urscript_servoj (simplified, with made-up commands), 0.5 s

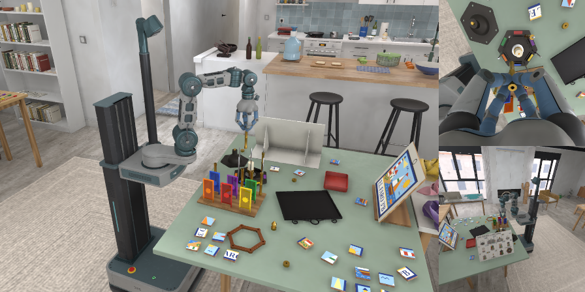R joints -10 -29 0 96 0 84 97, 476 233 1106, 0 0 -100, 52 -85 0, 9, tips 0 -12 157, 14 0 157, 0 15 157, -14 0 157. Torso joints 587. Base. Camera 950 -1283 1801, -34 82 -45, 92 38 0
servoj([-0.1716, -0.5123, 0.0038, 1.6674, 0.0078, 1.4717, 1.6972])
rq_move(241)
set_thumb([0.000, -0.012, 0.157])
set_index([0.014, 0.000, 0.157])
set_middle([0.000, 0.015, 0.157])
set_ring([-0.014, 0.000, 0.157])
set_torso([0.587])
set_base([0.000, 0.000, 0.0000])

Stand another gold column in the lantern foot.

servoj([-0.2976, -0.4778, 0.1818, 1.5079, 0.0070, 1.4485, 1.7888])
rq_move(255)
set_thumb([0.000, 0.001, 0.150])
set_index([-0.006, 0.000, 0.144])
set_middle([0.000, -0.006, 0.144])
set_ring([0.006, 0.000, 0.144])
set_base([0.000, 0.000, -0.0004])
